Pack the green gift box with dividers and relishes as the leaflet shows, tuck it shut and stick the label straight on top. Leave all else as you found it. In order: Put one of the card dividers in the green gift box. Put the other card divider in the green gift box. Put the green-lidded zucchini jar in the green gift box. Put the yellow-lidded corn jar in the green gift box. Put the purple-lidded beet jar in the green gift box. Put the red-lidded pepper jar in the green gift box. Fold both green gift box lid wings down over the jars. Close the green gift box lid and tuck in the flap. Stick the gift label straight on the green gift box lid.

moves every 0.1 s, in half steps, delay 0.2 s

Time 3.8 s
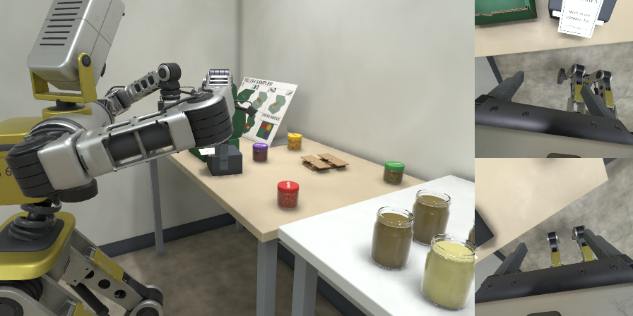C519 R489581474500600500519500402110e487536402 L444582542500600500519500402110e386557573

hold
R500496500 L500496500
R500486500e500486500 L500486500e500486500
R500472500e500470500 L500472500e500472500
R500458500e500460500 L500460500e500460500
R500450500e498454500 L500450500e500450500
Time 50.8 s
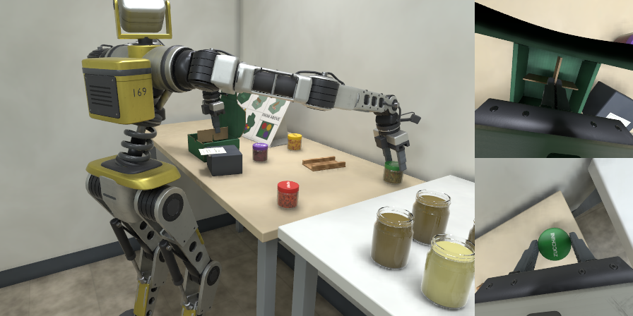C519 R631600518533594509525500403059e554534475 L479592595513599507549500413001e410510616

L498510500e502502500
L498510500e502504500
L500510500e504506500
L500512500
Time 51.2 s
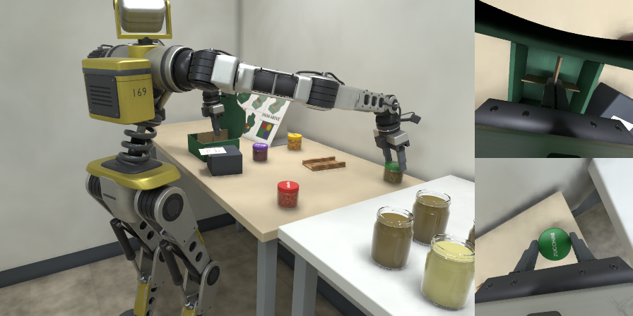C519 R631600518533594509525500403059e554534475 L478594595513599507549500413001e410511615

L500512500
L500512500
L500510500
L500510500
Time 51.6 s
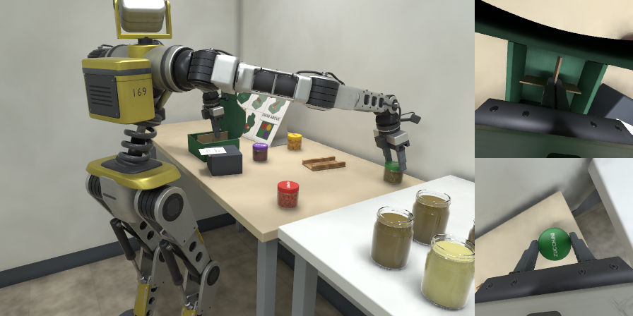C519 R631600518533594509525500403059e554534475 L479597595513599507549500413001e411512616

L500512500
L500512500
L498510500
L500510500500498500500
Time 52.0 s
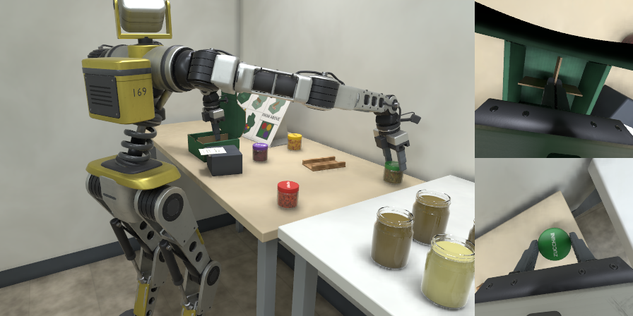C519 R631600518533594509525500403059e554534475 L479599595513599507549500413001e411514616

L500512500
L500512500
L500510500
L500510500
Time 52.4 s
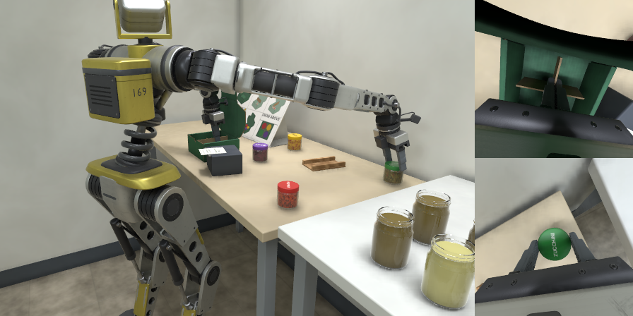C519 R631600518533594509525500403059e554534475 L478602595512599507550500413001e412515616

L500512500
L500512500
L500510500
L500510500
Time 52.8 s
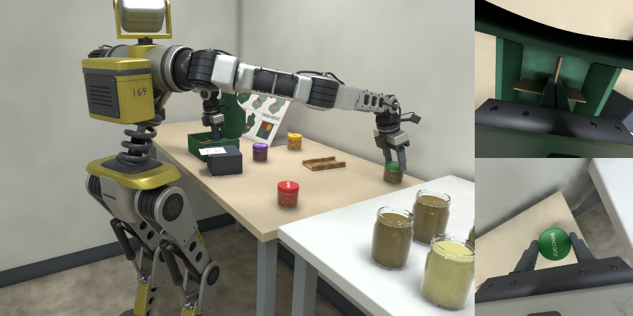C519 R631600518533594509525500403059e554534475 L478604595512599507550500413001e412517615

L500508500
hold
hold
L500500500
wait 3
R498462500 L500500500500500500513
R494426501 L500498500
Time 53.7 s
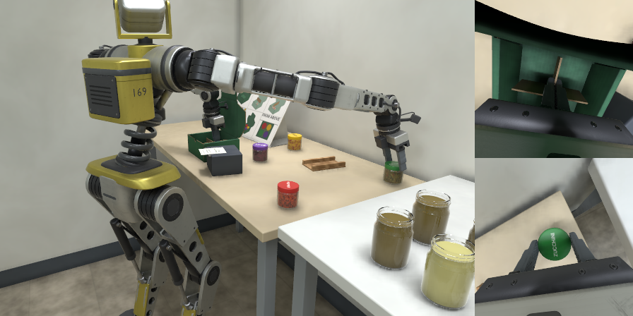C519 R631600518533594509525500403059e554534475 L479606595512599507550500413001e413518615

R478420503500502500500 L498484500
R457440507500504500500 L498468498
R429462513500506500500 L500452498
R405476518500508500500 L500442500
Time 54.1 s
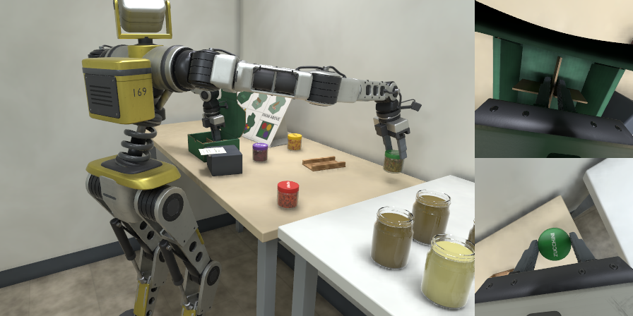C519 R629589519533594508524500403060e554530470 L478604595512599507550500413014e412517615

R394484519500508500500 L497436506500504500500
R392488520500508502500 L492438515498510500503
R394488519500508502500 L483448528498522500500e460470505
R394488521500508502500 L475462543500532498500
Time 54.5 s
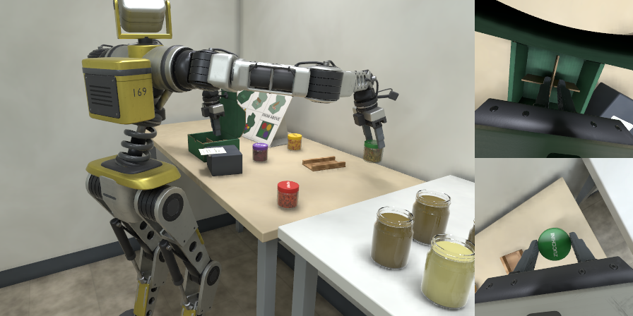C519 R611582522535594507519500402060e552526459 L478592595513599507549500413014e409511616

R392488522500508502500 L470468550500536498500
R392488520500510500500 L468468550500538498500
R392488520500510502500 L470468550500538498500
R392488522500508502500 L470468550500538498504
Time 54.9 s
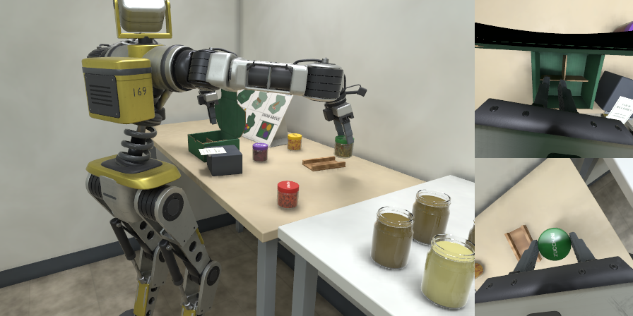C519 R588580527534594505513500401060e550525454 L473583603515599504529499404017e398507617

R392488522500508502500e510504531 L470468552500538498500
R392488522500508500500e513502541 L470468552500538498500
R392486520500508500500 L468470550500538498500
R392486522500508502500 L470468550502538498503
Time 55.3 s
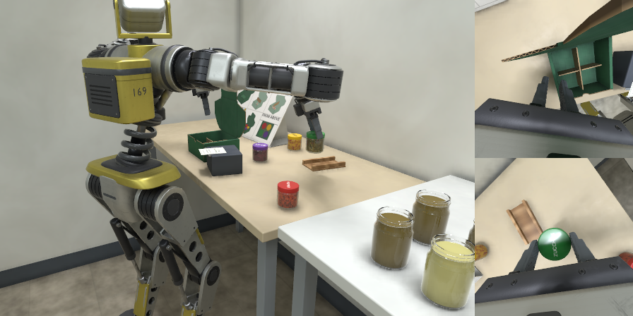C519 R564577531534594503506501400059e551525457 L467576614517599498501498400021e387507618

R394488523500508502500 L470468550502538498500
R397490527498508502500 L470468550500538498500e481494496
R397492533498508502500e506498612 L468470550500538500500
R402494538500508500500e499476619 L468468550500538500504
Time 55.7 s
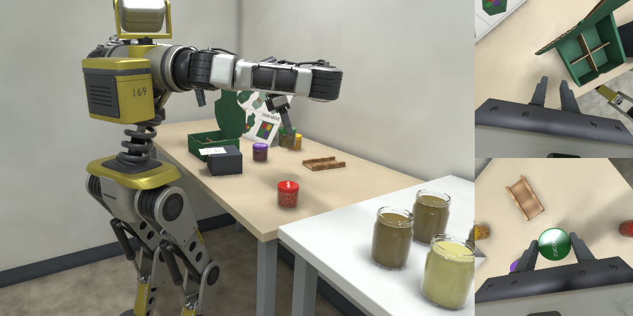C519 R541574535535594501500501400059e554528470 L460569625518598494473499404024e380507617

R407494544500508500500e489460622 L468468550500536498500
R409496548500510502500e477450626 L468470550500536498500
R412500555500510502500e463444622 L468470550500538498500e500500498
R415502561500508500500e448440617 L471470546500536498500e508500501
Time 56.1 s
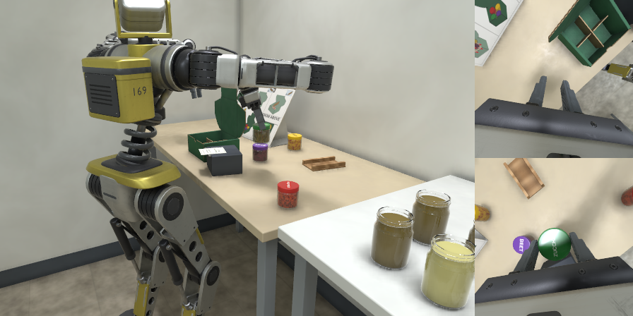C519 R520573543534594498494500400059e554524496 L453561637516598489447499415028e377506617

R420504566500508500500e437442609 L483480528500522498500
R424504572502508500500e432464597 L493494509502508500500
R425506576502508502500e430496587
R425506578502508502500e427510580
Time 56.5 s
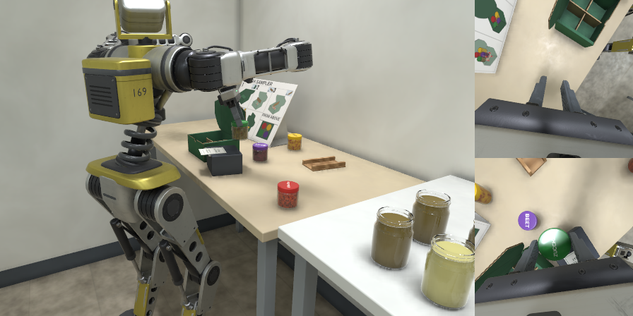C519 R501574556534594495487500401059e544512522 L448556646515598484429499430028e378506617

R427508578500508502500e424514572
R427508578500508500500e419510565
R427508578502506500500
R425506578502506502500
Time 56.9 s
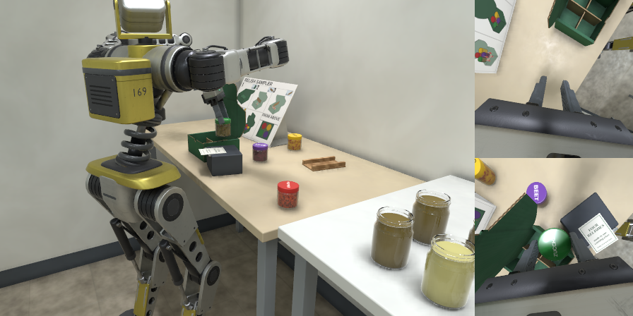C519 R485575573534594493480500402059e528512539 L447556646514598485428500430028e378506617

R425506576502508502500
R432506571500508500500
R459504545
R486502516
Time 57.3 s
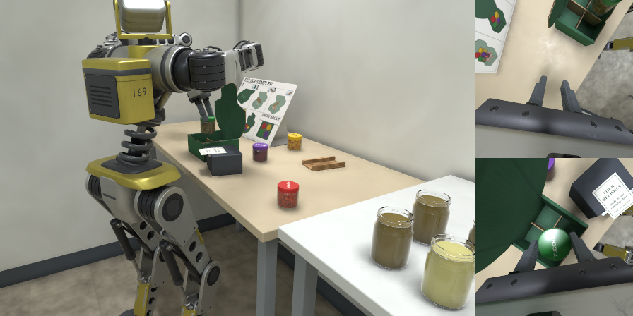C519 R469577590533594491474500403059e508515551 L447556646514598485429500430028e378506617

hold
hold
hold
hold
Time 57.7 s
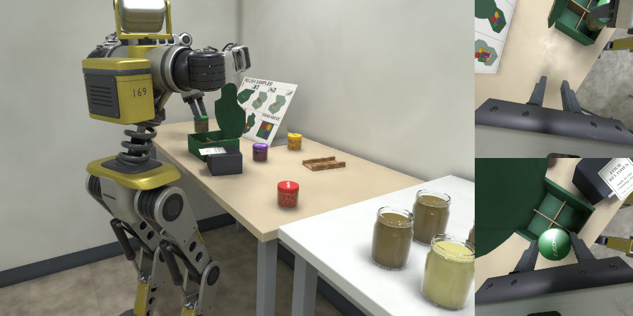C519 R464578595533594491473500404059e500517554 L447556646514598485429500430028e378506617

L500500502
hold
L500500502
hold
R500498500
